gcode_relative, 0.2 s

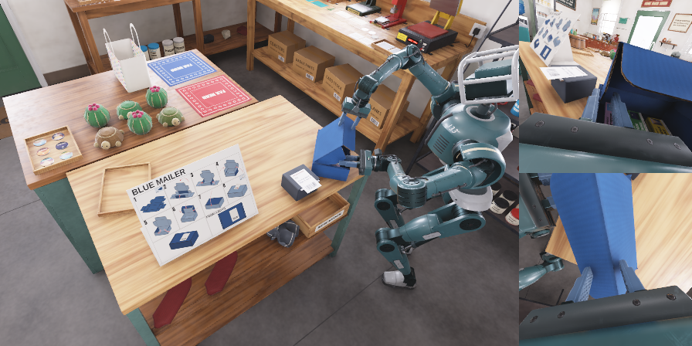R 512 5 191, 17 1 -99, 98 3 17, 49. L 508 150 109, 100 3 -9, 3 -100 3, 22. Base. Camera 670 1214 1054, 13 -68 -72, -97 -22 4

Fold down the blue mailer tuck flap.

T1 G91 G1 X0.0 Y0.0 Z0.0 A0.0 B0.0 C0.0 S49.0
T2 G91 G1 X-21.8 Y6.5 Z-2.2 A-0.5 B-0.2 C-0.6 S21.9
